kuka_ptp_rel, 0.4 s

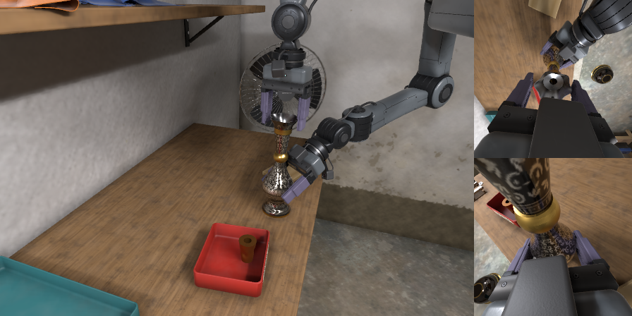R joints -15 11 -37 101 -3 -28 -1, 378 42 67, 61 54 -58, 66 -75 0, 79. L joints 99 15 -112 112 -69 1 78, 377 39 248, 0 0 -100, -95 31 0, 76. Torso joints 614. Base. Camera 334 710 488, 20 -87 -45, -97 -23 1

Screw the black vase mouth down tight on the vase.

R: PTP_REL {A1 -0.03, A2 0.02, A3 0.00, A4 0.17, A5 0.00, A6 -0.14, A7 0.00}
R: GRIP(69.4)
L: PTP_REL {A1 -1.52, A2 0.44, A3 1.85, A4 -0.30, A5 -1.95, A6 -0.58, A7 47.07}
SET_torso({t1 -0.9})
